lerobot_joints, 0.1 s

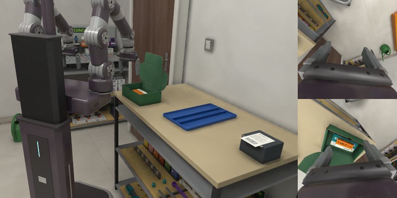R joints 5 -12 19 124 1 39 -6, 340 -209 201, 15 0 -99, -1 100 0, 94. L joints -1 -14 19 129 -2 38 7, 318 191 194, 14 2 -99, -7 100 1, 94. Torso joints 695. Base. Camera -959 -808 544, 89 32 -34, 35 -93 4
{"right_j1.pos": 4.7, "right_j2.pos": -11.8, "right_j3.pos": 19.3, "right_j4.pos": 124.5, "right_j5.pos": 1.0, "right_j6.pos": 39.3, "right_j7.pos": -6.0, "right_grip.pos": 100, "left_j1.pos": -0.8, "left_j2.pos": -14.2, "left_j3.pos": 18.6, "left_j4.pos": 129.5, "left_j5.pos": -2.2, "left_j6.pos": 38.0, "left_j7.pos": 6.6, "left_grip.pos": 100, "t1.pos": 695.5, "forward.pos": 0.0, "left.pos": 0.0, "turn_left.pos": 0.0}

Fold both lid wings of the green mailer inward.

{"right_j1.pos": 4.6, "right_j2.pos": -11.7, "right_j3.pos": 19.3, "right_j4.pos": 124.5, "right_j5.pos": 0.9, "right_j6.pos": 39.2, "right_j7.pos": -5.8, "right_grip.pos": 100, "left_j1.pos": -0.8, "left_j2.pos": -14.3, "left_j3.pos": 18.6, "left_j4.pos": 129.5, "left_j5.pos": -2.2, "left_j6.pos": 37.9, "left_j7.pos": 6.6, "left_grip.pos": 100, "t1.pos": 695.5, "forward.pos": 4.1, "left.pos": 11.3, "turn_left.pos": -7.2}
